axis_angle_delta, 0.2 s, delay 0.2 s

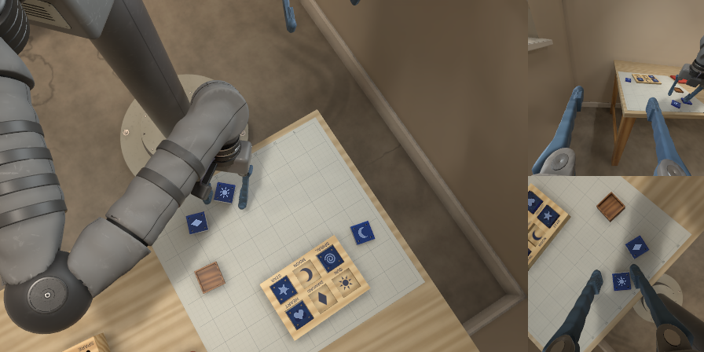R 364 -334 49, 5 -38 -93, -99 -12 -1, 56. L 462 53 165, 63 -75 -20, -77 -64 -3, 124. Camera 486 -453 868, -7 22 -97, 97 26 -1

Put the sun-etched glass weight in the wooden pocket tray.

right position: -0.9 0.8 -0.7; rotation: 0.17 0.22 -0.96 2.4
